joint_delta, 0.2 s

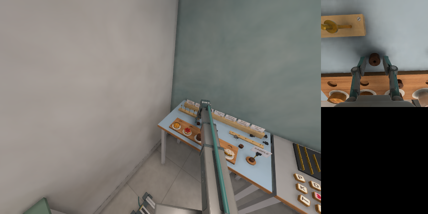R joints 7 88 153 153 0 -88 23, 809 -96 25, 0 0 -100, -51 -86 0, 44. Torso joints 652. Base. Camera 40 181 795, 78 10 -62, 13 -99 0

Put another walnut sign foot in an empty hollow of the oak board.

R500500500500500500500478 B500500500
